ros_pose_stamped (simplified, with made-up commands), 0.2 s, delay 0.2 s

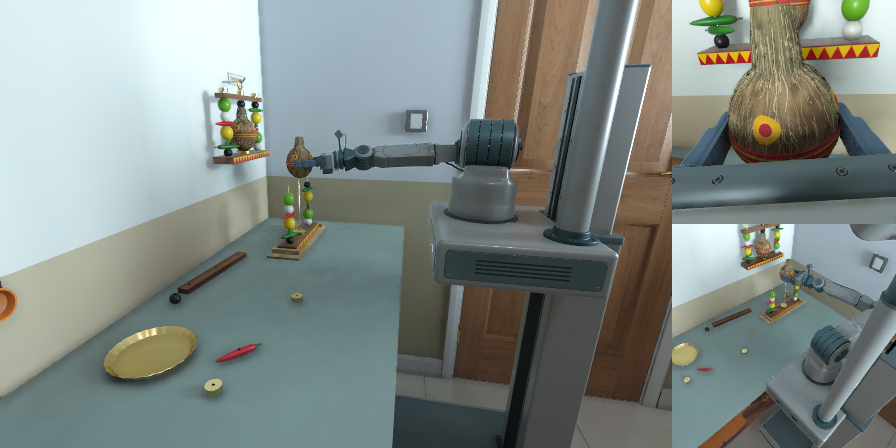R 609 -331 291, 98 17 -9, 17 -99 0, 91. Base. Camera 229 862 434, 20 -94 -28, -98 -21 1
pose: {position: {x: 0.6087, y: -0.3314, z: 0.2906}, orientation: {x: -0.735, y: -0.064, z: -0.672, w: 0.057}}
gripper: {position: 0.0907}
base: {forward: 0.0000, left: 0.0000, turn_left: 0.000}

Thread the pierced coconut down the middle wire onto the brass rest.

pose: {position: {x: 0.6151, y: -0.3314, z: 0.2877}, orientation: {x: -0.734, y: -0.063, z: -0.674, w: 0.057}}
gripper: {position: 0.0805}
base: {forward: 0.0001, left: 0.0000, turn_left: 0.000}
